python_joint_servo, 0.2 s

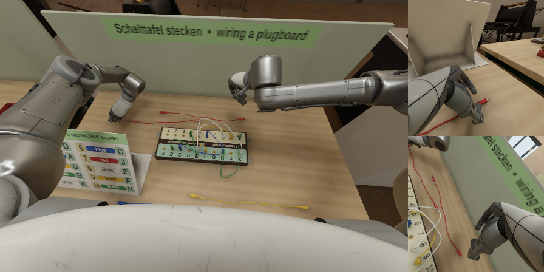R joints 70 54 -85 127 35 -69 66, 596 -101 1028, 9 -17 -98, 86 51 0, 12, tips 16 31 122, 18 71 123, 7 47 80, -11 43 71. L joints 70 39 -123 34 -80 87 11, 605 522 841, 11 56 -82, 98 -20 0, 12, tips 16 -30 122, 18 -71 123, 7 -47 80, -11 -44 71. Torso joints 817. Base. Head 4 59. Camera 125 5 1499, 51 4 -86, 7 -100 0
right.servo_j([1.227, 0.947, -1.476, 2.214, 0.604, -1.199, 1.158])
right.gripper.move(0.012)
right.move_thumb(0.016, 0.031, 0.122)
right.move_index(0.018, 0.071, 0.123)
right.move_middle(0.007, 0.047, 0.080)
right.move_ring(-0.011, 0.043, 0.071)
left.servo_j([1.224, 0.673, -2.143, 0.588, -1.402, 1.526, 0.189])
left.gripper.move(0.012)
left.move_thumb(0.016, -0.030, 0.122)
left.move_index(0.018, -0.071, 0.123)
left.move_middle(0.007, -0.047, 0.080)
left.move_ring(-0.011, -0.044, 0.071)
torso.move(0.817)
base.move(0.000, 0.000, 0.000)
head.move(0.070, 1.030)

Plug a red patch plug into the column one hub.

right.move_middle(0.006, 0.047, 0.079)
left.servo_j([1.183, 0.650, -2.138, 0.507, -1.397, 1.510, 0.155])
left.move_index(0.018, -0.070, 0.123)
